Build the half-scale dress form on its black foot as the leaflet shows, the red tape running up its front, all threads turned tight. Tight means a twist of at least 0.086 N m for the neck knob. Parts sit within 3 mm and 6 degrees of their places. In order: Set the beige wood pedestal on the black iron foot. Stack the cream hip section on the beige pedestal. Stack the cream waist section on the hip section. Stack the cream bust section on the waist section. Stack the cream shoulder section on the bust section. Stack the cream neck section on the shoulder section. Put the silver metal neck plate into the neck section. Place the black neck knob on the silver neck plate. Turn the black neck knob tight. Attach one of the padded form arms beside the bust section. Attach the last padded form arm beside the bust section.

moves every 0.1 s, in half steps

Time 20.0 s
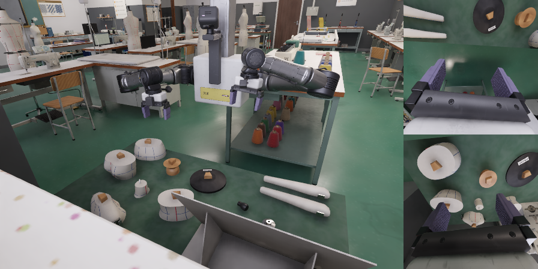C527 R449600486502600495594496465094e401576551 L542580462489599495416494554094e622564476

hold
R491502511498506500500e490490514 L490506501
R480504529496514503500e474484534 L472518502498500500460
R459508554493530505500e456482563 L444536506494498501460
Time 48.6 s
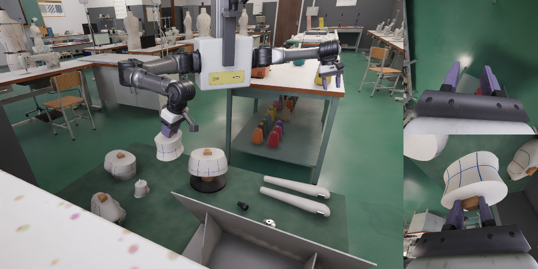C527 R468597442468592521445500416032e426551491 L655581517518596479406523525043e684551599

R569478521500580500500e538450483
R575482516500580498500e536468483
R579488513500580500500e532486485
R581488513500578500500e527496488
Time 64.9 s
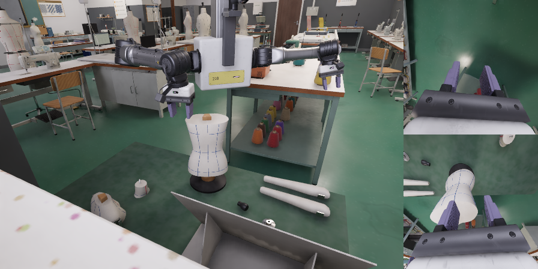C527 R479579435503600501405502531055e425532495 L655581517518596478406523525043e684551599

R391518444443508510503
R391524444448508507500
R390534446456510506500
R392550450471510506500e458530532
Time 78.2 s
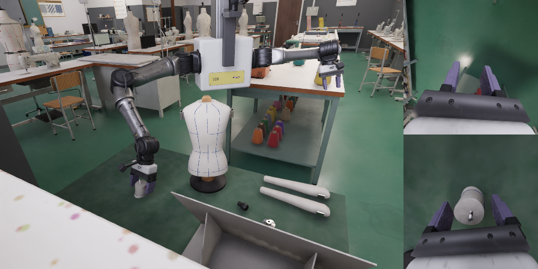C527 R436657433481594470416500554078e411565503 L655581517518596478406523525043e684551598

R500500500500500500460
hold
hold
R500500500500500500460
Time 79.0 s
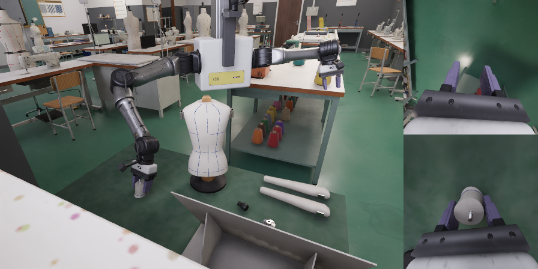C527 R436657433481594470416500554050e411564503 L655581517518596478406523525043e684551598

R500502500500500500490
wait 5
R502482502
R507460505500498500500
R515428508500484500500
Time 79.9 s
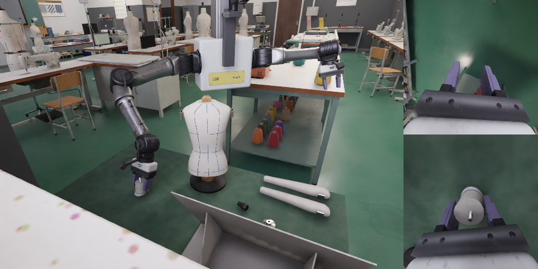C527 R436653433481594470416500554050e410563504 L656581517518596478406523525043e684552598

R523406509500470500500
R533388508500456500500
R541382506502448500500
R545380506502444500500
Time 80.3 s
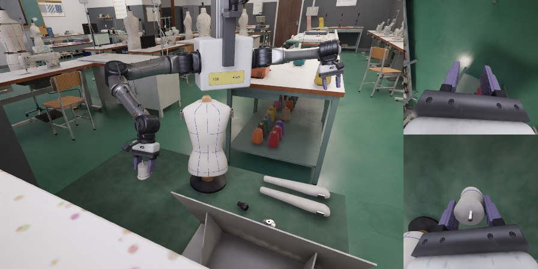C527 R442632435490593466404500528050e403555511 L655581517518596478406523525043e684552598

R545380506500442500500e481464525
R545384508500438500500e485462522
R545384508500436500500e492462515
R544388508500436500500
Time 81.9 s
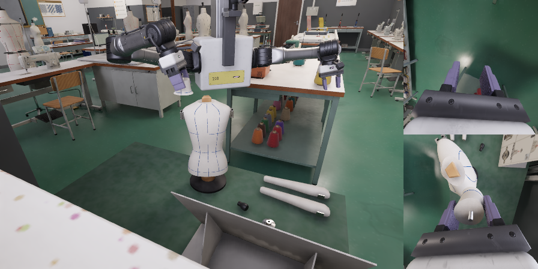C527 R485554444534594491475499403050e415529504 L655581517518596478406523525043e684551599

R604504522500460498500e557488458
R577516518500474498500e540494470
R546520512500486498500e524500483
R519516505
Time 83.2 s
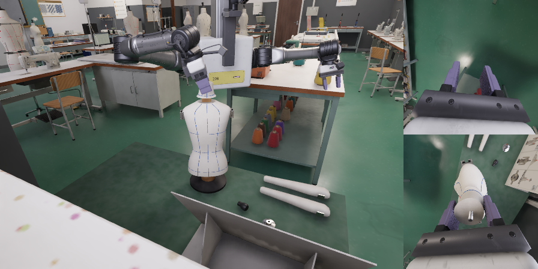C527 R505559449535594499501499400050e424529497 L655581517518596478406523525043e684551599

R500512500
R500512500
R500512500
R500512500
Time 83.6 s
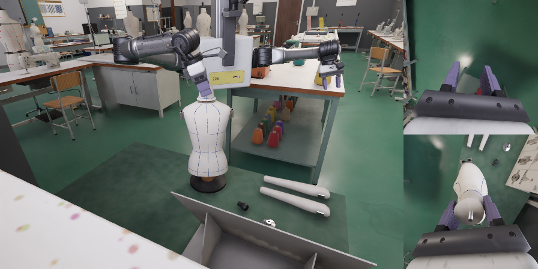C527 R505562449535594499501499400050e423530497 L655581517518596478406523525043e684551599

R500514500
R500512500
hold
R500502500
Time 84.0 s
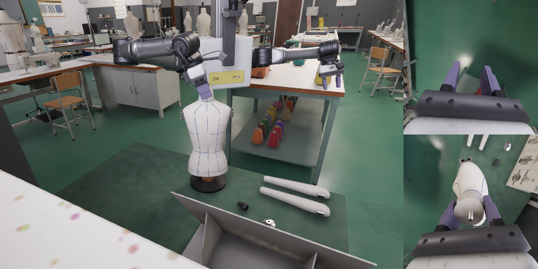C527 R505564449535593499501499400050e423531496 L655581517518596478406523525043e684551599

hold
hold
R500502500500500500524
hold
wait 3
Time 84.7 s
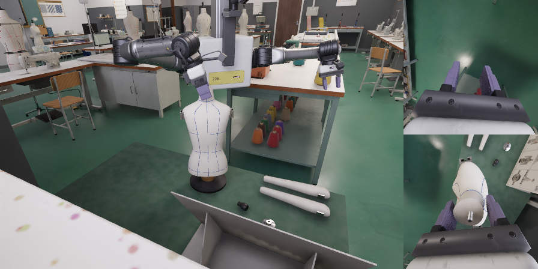C527 R505564449536593499501499400064e423532497 L655581517518596478406523525043e684551599

hold
hold
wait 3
R500480500
R500458500
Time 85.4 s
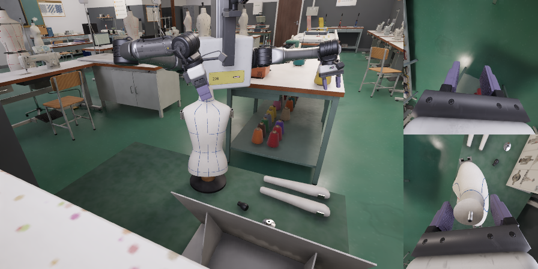C527 R505563449536593499501499400074e423531496 L655581517518596478406523525043e684551599

R500430500e512466502
R500416500e515460504
R500422500e515464504
R500444500
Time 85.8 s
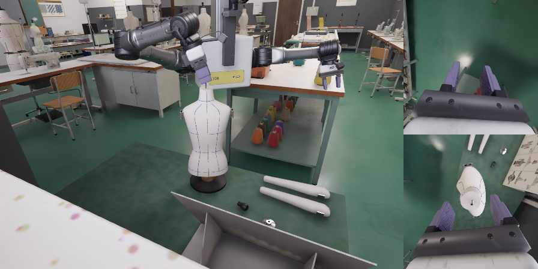C527 R505548449536593499501499400074e425524497 L655581517518596478406523525043e684551599

R500470500
hold
hold
hold
B500500497
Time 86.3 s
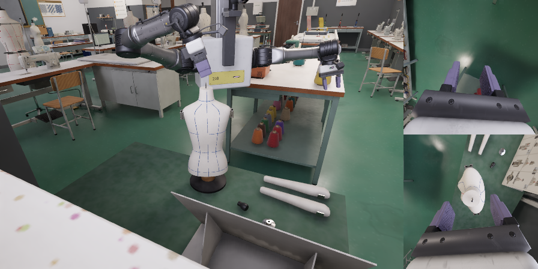C527 R505544449535593499501499400074e426523497 L655581517518596478406523525043e684551599

B500500490
R500500500 B500500479
B500500468
B500500457
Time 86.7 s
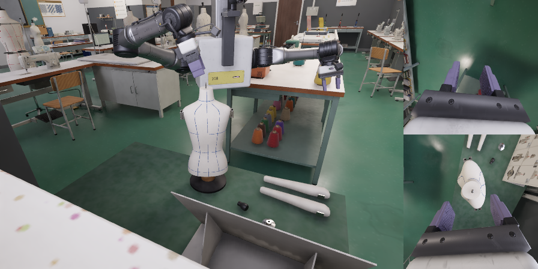C527 R497544450535593497496499400074e421523503 L651581510517596478407523530043e684551591

B500500447
B500500438
B500500431
B500500425
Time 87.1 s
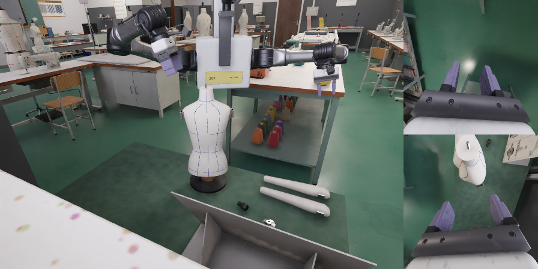C527 R474544458535593491479499402074e408523523 L636581491513596475414523545043e681551565

B500500421
B500500418
B500500416
B500500416
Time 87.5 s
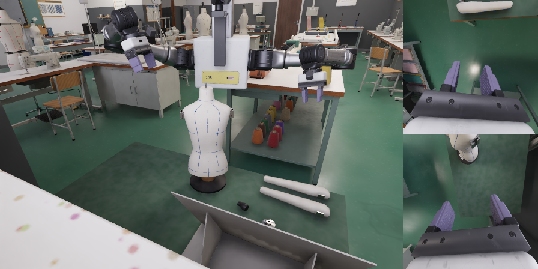C527 R444544475532593484457499410074e395523553 L609581470507596473426523563043e670551531

B500500418
B500500421
B500500426
B500500433
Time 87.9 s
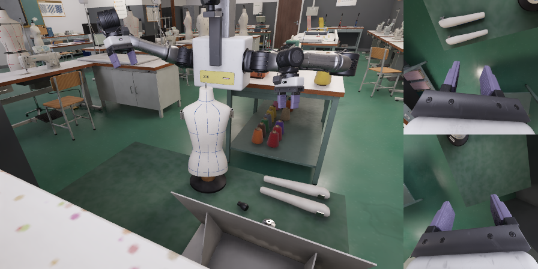C527 R420544497527593477438499422074e389523584 L579581455501596472443523578043e653551501

B500500441
B500500450
B500500459
B500500470
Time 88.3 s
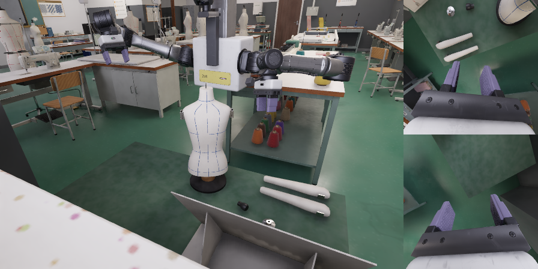C527 R407544515523593473427499432074e390523605 L558581449497596472455523586043e638551484

B500500481
hold
hold
hold
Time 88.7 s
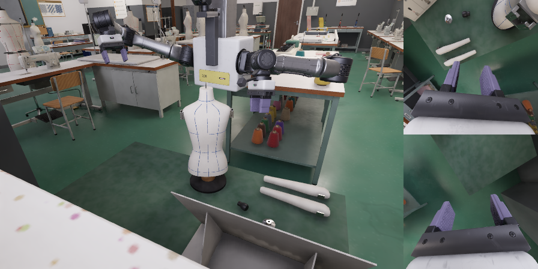C527 R404544519523593472425499434074e390523610 L554581448496596472458523588043e634551480

hold
hold
L500516484502498500500
L501536464504498499493
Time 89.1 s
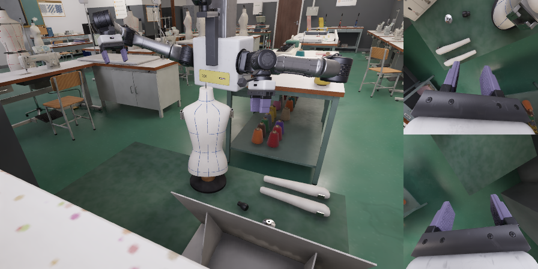C527 R404544519522593473425499434074e390523610 L554581448495596472458523588043e634551480

L501562437504496499500
L503580419502494502500
L504590409498492502500
L503594403494492503500
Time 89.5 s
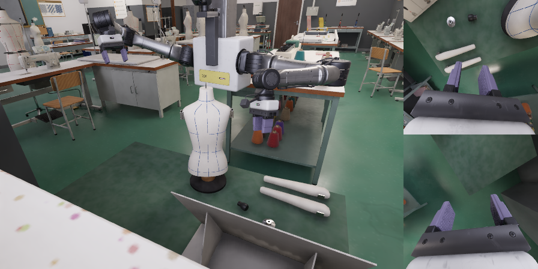C527 R404544519522593473425499434074e390523610 L554597432496597474454521586036e631554477

L503594401490492503500
L503596401490492503500
L503594403500492502500e449518465
L503596405514492500500e429516455
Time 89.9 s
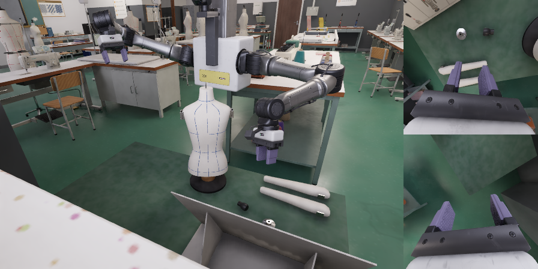C527 R404544519522594473425499434074e390523610 L555617412496596471449523583036e623557471

L504590411524492499500e417522455
L503584419532492498500
L501582433532492498500
L500582441526494496500
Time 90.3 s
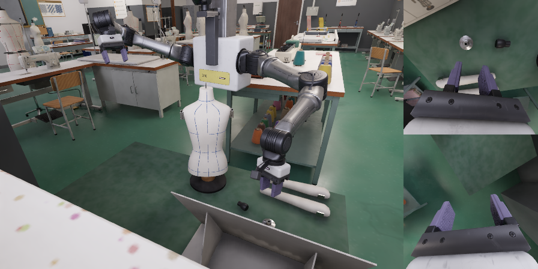C527 R404544519522593473425499434074e390523610 L555634396499600492444506583036e603564462

L500574454516496498500
L500564472508498499500
L500548486504498499500
L501526496
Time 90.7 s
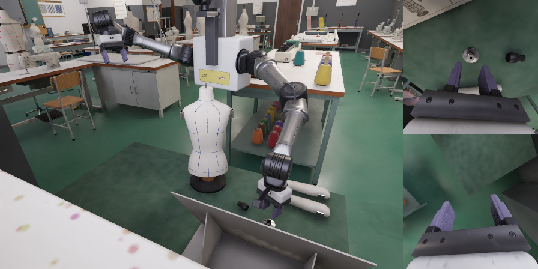C527 R404544519522594473425499434074e390523610 L556648389500600500442500582036e587573459

hold
hold
hold
hold
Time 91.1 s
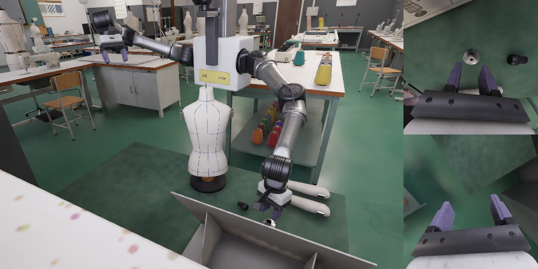C527 R404544519523593473425499434074e390523610 L556649389500600500442500582036e586574459

L498510500
L498524500
L498538502
L498546502
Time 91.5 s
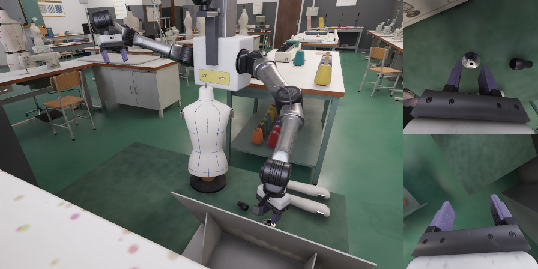C527 R404544519522593473425499434074e390523610 L555654389500600500442500582036e584576459

L498542502
L500532500
L500518500
hold
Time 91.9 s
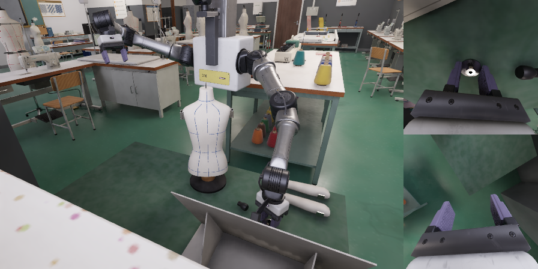C527 R404544519522593473425499434074e390523610 L555660389500600500442500582036e580581460

hold
L500500500500500500464
hold
hold
hold
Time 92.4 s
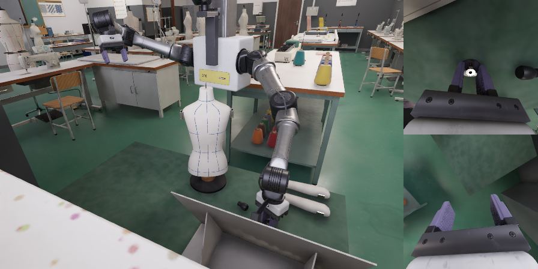C527 R404544519522593473425499434074e390523610 L555660389500600500442500582022e580581460

hold
hold
hold
hold
L500480500
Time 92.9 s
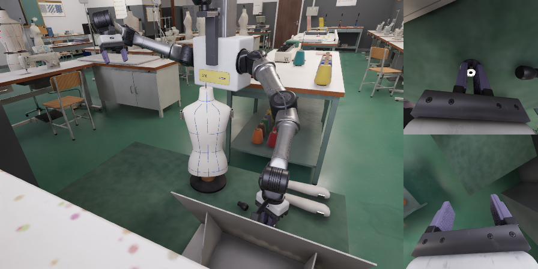C527 R404544519523593473425499434074e390523610 L555660389500600500442500582016e580581460

L500458500
L500424498
L500400500500500500500
L493380507496500501500
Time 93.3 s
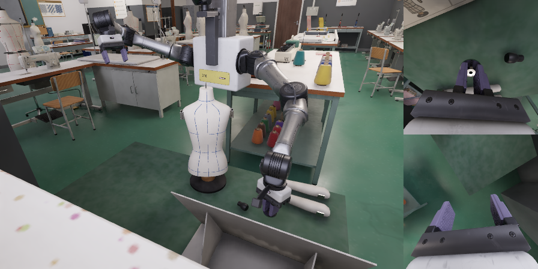C527 R404544519523593472425499434074e390523610 L555643389500600499442501582016e588572459

L484374516494500501500
L474374528488500502500
L464378535482500502500e563436516
L457382542475500506500
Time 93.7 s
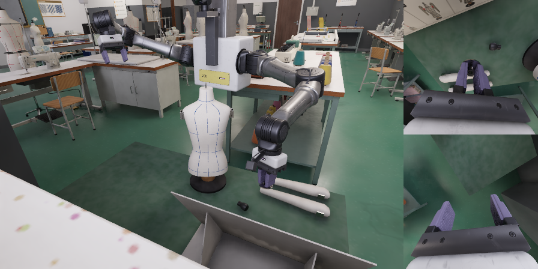C527 R404544519523593473425499434074e390523610 L549618395499599488442509581016e601559461

L454382545471500506500
L454384547471500508500
L452384547473500510500
L452384549481500509500
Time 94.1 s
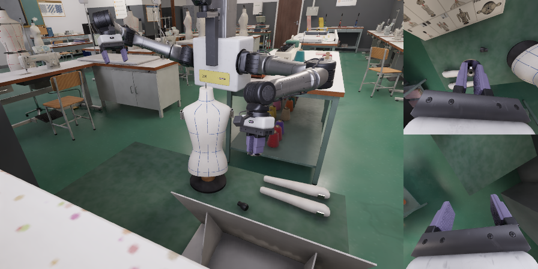C527 R404544519523593472425499434074e390523610 L541597404494595470441521578016e611551465

L450384551
L449388555504502501500e479456495
L446392562516502500500e462450489
L443400568526502496500e450450487
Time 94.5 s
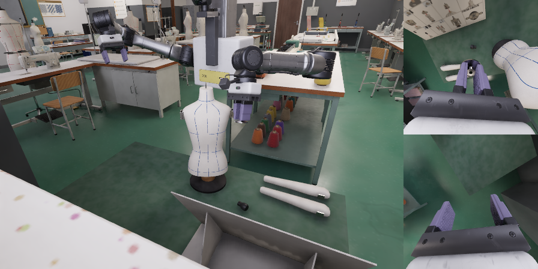C527 R404544519523593473425499434074e390523610 L530571417492596473442518579016e608543464

L438406575533500493500
L434412582533500491500
L431416584531500492500
L431422584523500493500
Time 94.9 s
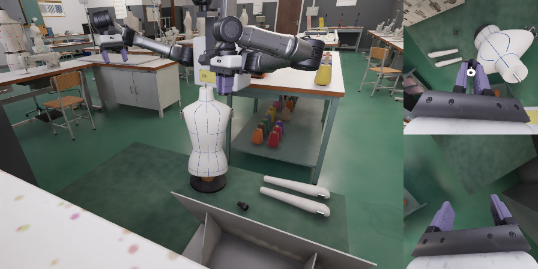C527 R404544519522593473425499434074e390523610 L517554433497600494442504581016e594533461

L431428582517502494500e434436505
L441448571512500496500e449440509
L451470557506500497500e461460507
L471504536
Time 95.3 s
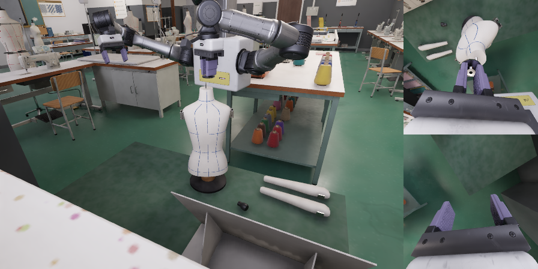C527 R404544519522593473425499434074e390523610 L506544447500600499442501582016e583523462

L484522518
L495520505
L498508500
hold
L500500500
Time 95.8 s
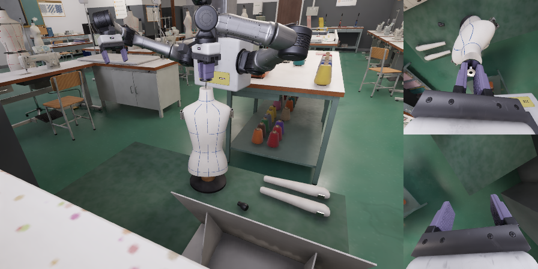C527 R404544519522593473425499434074e390523610 L504548448500600500442500582016e582524462

hold
L500504500
L500506502500500502500
L500508502
L500510500
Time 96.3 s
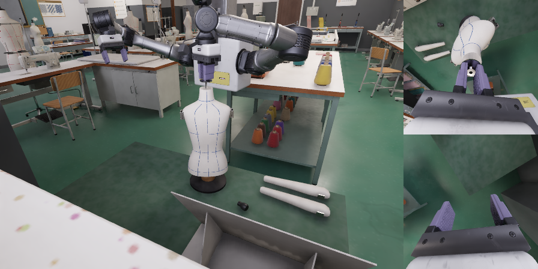C527 R404544519522593473425499434074e390523610 L504548449500600500442500582016e583524462

L500512500
L500512500
L500512500
L500514500
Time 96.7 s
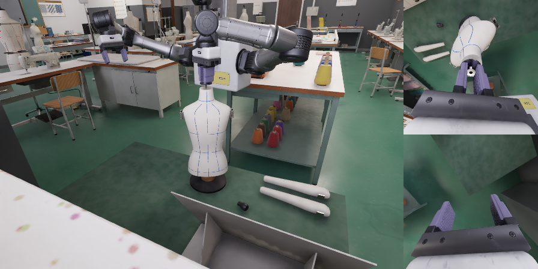C527 R404544519523593473425499434074e390523610 L504551449499600500442500582016e583525461

L500512500
L500512500
L500512500
L500512500
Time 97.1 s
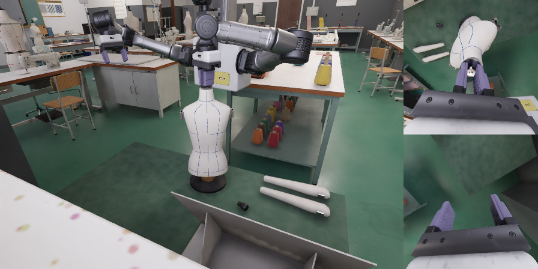C527 R404544519522593473425499434074e390523610 L505554449499600500442500582016e583527461

L500510500
hold
hold
L500500500500500500520
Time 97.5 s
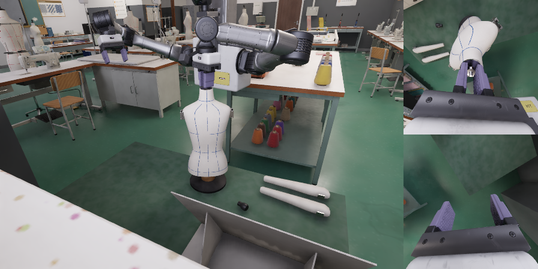C527 R404544519522593473425499434074e390523610 L505555449499600500442500582016e584527461

hold
hold
hold
hold
